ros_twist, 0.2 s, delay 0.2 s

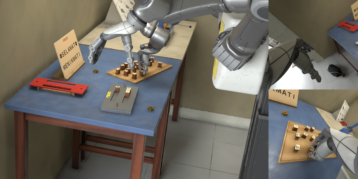R 466 -341 32, 0 0 -100, 60 -80 0, 10, tips 16 32 134, 16 69 136, 7 47 80, -11 44 71. L 445 400 333, 0 0 -100, -100 0 0, 104, tips 9 10 133, 25 -112 135, 6 -113 135, -11 -113 131. Base. Camera 152 1683 815, 16 -90 -40, -97 -21 9

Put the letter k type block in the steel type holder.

right_twist: {linear: {x: 0.000, y: 0.000, z: 0.000}, angular: {x: 0.00, y: 0.00, z: 0.00}}
right_gripper: {position: 0.004}
right_thumb: {thumb_x: 0.003, thumb_y: 0.012, thumb_z: 0.005}
right_index: {index_x: 0.005, index_y: -0.023, index_z: 0.000}
right_middle: {middle_x: 0.000, middle_y: 0.000, middle_z: 0.000}
right_ring: {ring_x: 0.000, ring_y: 0.000, ring_z: 0.000}
left_twist: {linear: {x: 0.000, y: 0.000, z: 0.000}, angular: {x: 0.00, y: 0.00, z: 0.00}}
left_gripper: {position: 0.104}
left_thumb: {thumb_x: 0.000, thumb_y: 0.000, thumb_z: 0.000}
left_index: {index_x: 0.000, index_y: 0.000, index_z: 0.000}
left_middle: {middle_x: 0.000, middle_y: 0.000, middle_z: 0.000}
left_ring: {ring_x: 0.000, ring_y: 0.000, ring_z: 0.000}
cmd_vel: {linear: {x: 0.000, y: 0.000}, angular: {z: 0.00}}
